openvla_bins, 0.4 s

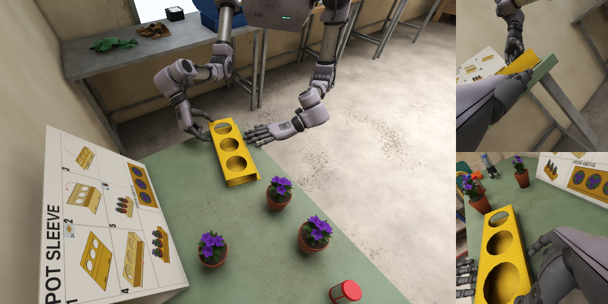R -73 -83 787, 76 36 54, -21 92 -33, 46, tips 15 5 124, 24 88 125, 5 43 74, -11 40 66, -27 37 59. L 154 -33 867, -36 66 66, 92 14 36, 30, tips 56 -104 74, 31 -145 95, 5 -153 102, -20 -145 97, -44 -123 85. Base. Camera 1445, -4 -66 -75

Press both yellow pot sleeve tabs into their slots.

124 125 126 125 126 129 125 128 128 128 128 129 128 128 128 128 128 128 128 128 128 128 127 125 125 128 128 128 41 128 128 128 128 128 128 128 128 128 128 128 128 128 128 128 128 128 128
